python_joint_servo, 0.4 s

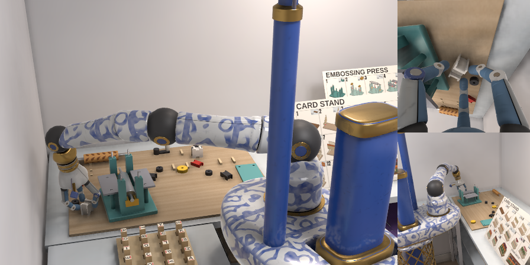R joints -58 80 -32 35 18 73 0, 517 443 46, 14 -21 -97, 71 70 -5, 36, tips 0 -39 146, 16 10 146, -17 10 146. Torso joints 578. Base. Camera -885 794 935, 80 -43 -43, -48 -88 -1
arm.servo_j([-1.020, 1.393, -0.552, 0.603, 0.311, 1.272, 0.002])
arm.gripper.move(0.036)
arm.move_thumb(0.000, -0.039, 0.146)
arm.move_index(0.016, 0.010, 0.146)
arm.move_middle(-0.017, 0.010, 0.146)
torso.move(0.578)
base.move(0.000, 0.000, 0.000)

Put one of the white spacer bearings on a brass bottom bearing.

arm.servo_j([-1.020, 1.393, -0.552, 0.605, 0.311, 1.269, 0.001])
arm.gripper.move(0.028)
arm.move_thumb(0.000, -0.035, 0.148)
arm.move_index(0.013, 0.008, 0.146)
arm.move_middle(-0.013, 0.008, 0.146)
